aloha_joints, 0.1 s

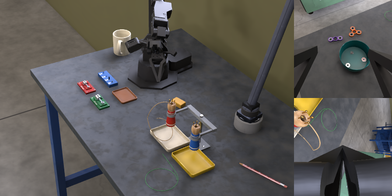R joints 54 -24 126 -11 25 112, 302 -167 242, 53 60 -60, 51 34 79, 0. L joints -50 -34 123 51 88 88, 304 516 285, 63 -46 -63, -63 -77 -7, 66. Camera 1191 846 1123, -52 -62 -58, -77 63 2
[-0.878, -0.596, 2.155, 0.891, 1.528, 1.531, 1.00, 0.939, -0.421, 2.201, -0.183, 0.443, 1.952, 0.00]

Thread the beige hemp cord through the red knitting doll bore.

[-0.878, -0.596, 2.155, 0.891, 1.528, 1.531, 1.00, 0.940, -0.393, 2.221, -0.188, 0.406, 1.911, 0.00]
